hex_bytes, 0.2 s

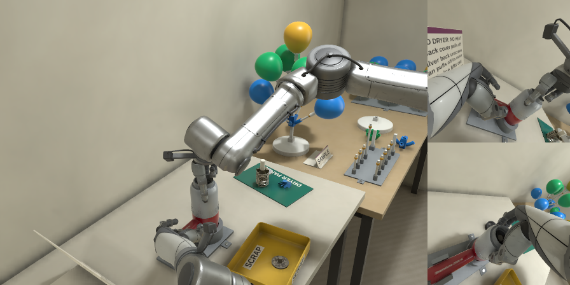R -51 570 832, 0 100 1, -3 -1 100, 65, tips 12 10 134, 26 91 136, 6 92 135, -11 44 67. L -87 584 702, 27 33 90, 96 0 -29, 30, tips 13 -19 134, 16 -82 135, 7 -47 81, -11 -43 72. Base. Camera 735, -2 46 89, 100 4 0

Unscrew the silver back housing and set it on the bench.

7F88057FA8127FF2D68478008008008008008008008008008008077E9803803803800800800B67800800800800800800800800800800800800800800800
